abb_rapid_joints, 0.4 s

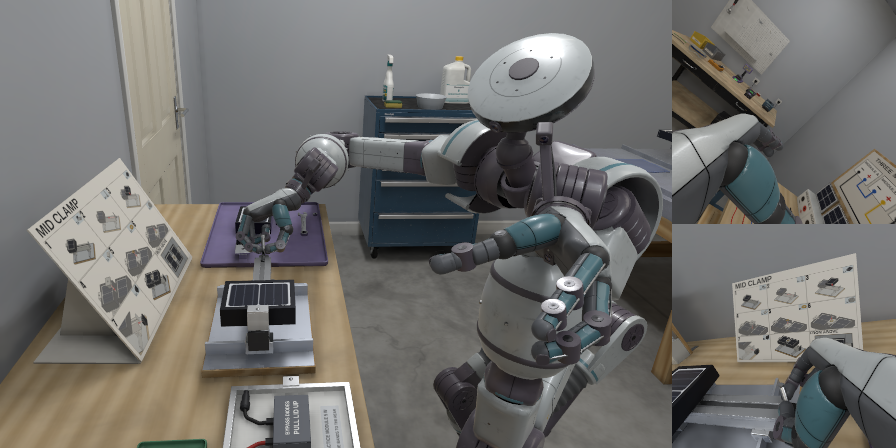R joints 105 67 -67 133 49 -60 109, 691 -149 96, 24 64 -73, 93 -37 -2, 0, tips 24 45 133, 28 68 135, 9 56 79. L joints 81 20 20 136 -14 -105 78, 637 525 365, 97 7 -24, 7 -100 -1, 119, tips 21 14 152, 30 -130 154, 6 -130 154. Torso joints 314. Base. Camera 941 859 612, -36 -85 -39, -93 38 3
T_ROB_R: MoveAbsJ [105.3,67.2,-67.4,132.8,48.8,-60.0,108.9], vmax, fine, tool0;
T_ROB_R: g_MoveTo 0.0;
T_ROB_R: Set_thumb [24.4,44.8,132.9];
T_ROB_R: Set_index [27.7,67.8,135.2];
T_ROB_R: Set_middle [8.5,55.6,78.8];
T_ROB_L: MoveAbsJ [80.5,19.6,20.5,136.3,-14.5,-105.3,77.7], vmax, fine, tool0;
T_ROB_L: g_MoveTo 119.0;
T_ROB_L: Set_thumb [21.5,13.6,151.9];
T_ROB_L: Set_index [29.9,-129.6,153.6];
T_ROB_L: Set_middle [5.8,-130.1,154.5];
Set_torso [313.7];
Set_base [0.0,0.0,0.0];

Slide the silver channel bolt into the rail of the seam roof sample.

T_ROB_R: MoveAbsJ [105.3,65.2,-67.4,132.3,47.9,-61.3,109.6], vmax, fine, tool0;
T_ROB_R: Set_thumb [24.9,47.8,131.2];
T_ROB_R: Set_index [27.8,64.9,133.7];
T_ROB_R: Set_middle [8.5,55.8,78.9];
T_ROB_L: Set_thumb [21.3,13.5,151.9];
T_ROB_L: Set_index [29.9,-129.5,153.6];
T_ROB_L: Set_middle [5.8,-130.0,154.5];
Set_base [0.0,-0.1,0.0];
